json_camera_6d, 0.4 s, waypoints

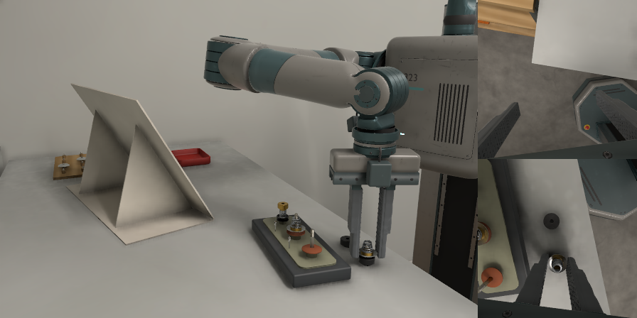R 212 148 724, 1 97 26, 100 0 -5, 31. L 405 32 492, 1 96 26, -62 -20 76, 128. Base. Camera 361, -1 -97 -26
{"right": {"position": [0.212, 0.148, 0.724], "rotation": [0.049, -0.261, 0.964, 0.999, 0.001, -0.050], "gripper": 0.031}, "left": {"position": [0.405, 0.032, 0.492], "rotation": [-0.785, 0.172, -0.595, -0.619, -0.198, 0.760], "gripper": 0.128}, "base": [0.000, 0.000, 0.000]}

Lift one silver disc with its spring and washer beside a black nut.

{"right": {"position": [0.212, 0.151, 0.725], "rotation": [0.048, -0.261, 0.964, 0.999, 0.001, -0.050], "gripper": 0.001}, "left": {"position": [0.405, 0.032, 0.492], "rotation": [-0.785, 0.172, -0.595, -0.619, -0.198, 0.760], "gripper": 0.128}, "base": [0.000, 0.000, 0.000]}
